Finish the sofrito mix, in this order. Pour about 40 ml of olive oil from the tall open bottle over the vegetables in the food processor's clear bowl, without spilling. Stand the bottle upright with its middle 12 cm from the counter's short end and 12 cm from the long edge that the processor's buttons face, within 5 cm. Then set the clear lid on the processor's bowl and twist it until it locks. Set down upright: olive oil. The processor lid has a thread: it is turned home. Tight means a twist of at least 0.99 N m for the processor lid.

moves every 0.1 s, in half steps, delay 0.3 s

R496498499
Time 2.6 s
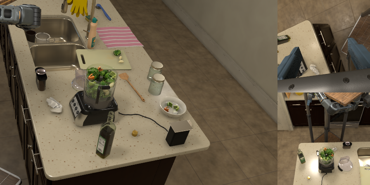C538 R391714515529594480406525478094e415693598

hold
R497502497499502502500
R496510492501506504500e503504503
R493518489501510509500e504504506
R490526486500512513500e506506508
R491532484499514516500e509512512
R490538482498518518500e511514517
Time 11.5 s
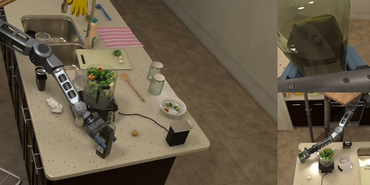C538 R530814539575531442439500421066e423759627

R489382500499500502500
R478384507497500503500
R458400523492500506500
R437414540487498508500
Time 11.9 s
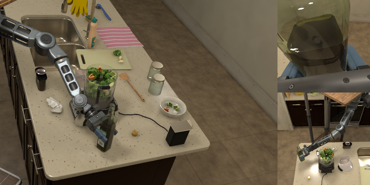C538 R529795539575531442439499421066e428740632

R425432552484498509500
R416442558483500511500
R414450559481500512500
R414450559481498512500
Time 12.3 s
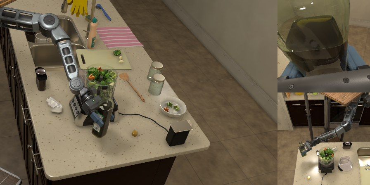C538 R518779547574531440440489420066e429722649

R414450559481498512500e464470598
R412448558481500512500
R415450555478500515500
R422454549475498517500
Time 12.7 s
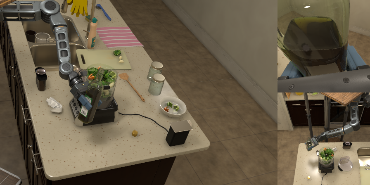C538 R500770560572530437443473422066e423716671

R439464534471500517500
R458476517467500520500
R478486503467500520500
R487492495467500520500
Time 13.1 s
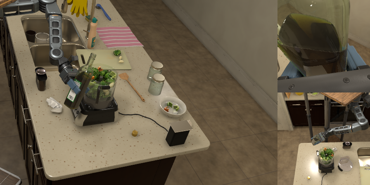C538 R485763571569528433449453428066e415716690

R492496493467500520500
R494494494467500520500
R494492492469500521500
R494490494469500521500
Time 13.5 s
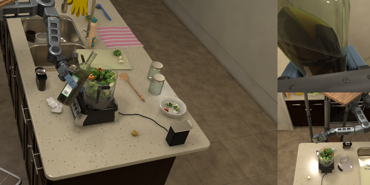C538 R482762572565522427458430442066e412730696

R494488494469500521500
R493486495469500521500
R493484495472500520500
R495484496475500517500
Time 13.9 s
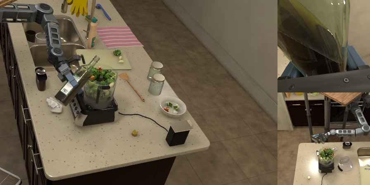C538 R481761571562515423472413460066e409743697

R497486497482500510500
R496490499490500505500
R496492499495500502500
hold
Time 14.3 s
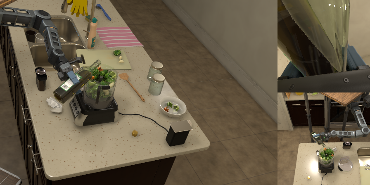C538 R481759570560509420483404477066e407752697

hold
R498492499497500503500
R496490499494500506500
R496486499492500506500
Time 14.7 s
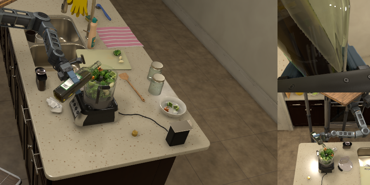C538 R481759570560508420484403479066e406754697

R495486496492500506500
R497486497492500506500
R497486497492500504500
R497486497494500504500
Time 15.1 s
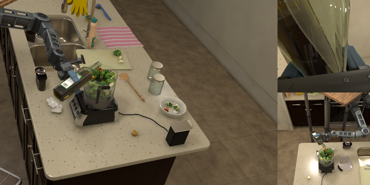C538 R481758570559506420489402484066e406755697

R496488499494500504500
R496488499494500504500
R496490499494500504500
R497486497495500502500
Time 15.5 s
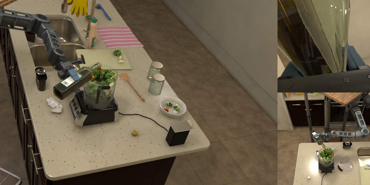C538 R481756570559504420492401489066e406757696

R497486497495500502500
R496486499
R496488499497500501500
R496488499497500501500
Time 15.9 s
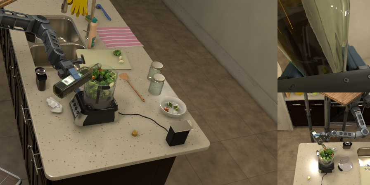C538 R481755569559503419495400493066e405759696

R497490497497500503500
hold
hold
hold
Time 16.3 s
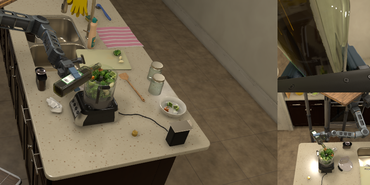C538 R481753569559502419496400495066e405759696

hold
hold
hold
hold
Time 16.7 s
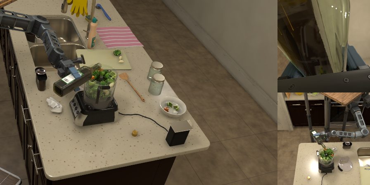C538 R481753569559502419497400496066e405759696

R496494499503500499500
R498500499505500498500
R498506499506500496500
R498510499511500493500
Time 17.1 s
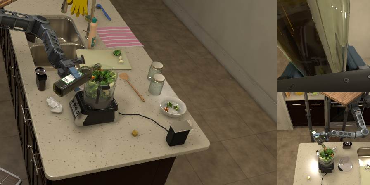C538 R481753569559502419497400495066e405758696

R497512501514500490500
R497514501520500486500
R499514502520500486500
R498506499514500490500
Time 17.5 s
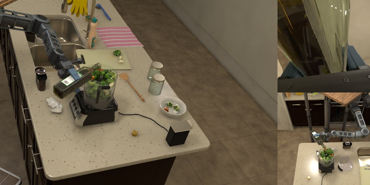C538 R481756570559505420491401488066e406756697

hold
hold
hold
hold
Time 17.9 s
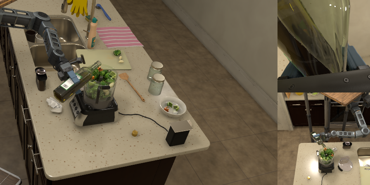C538 R481759570560508420484404478066e407753697

hold
hold
hold
hold
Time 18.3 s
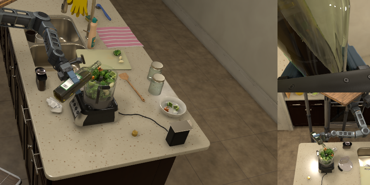C538 R481759570560508420484404478066e407753697

hold
hold
hold
hold
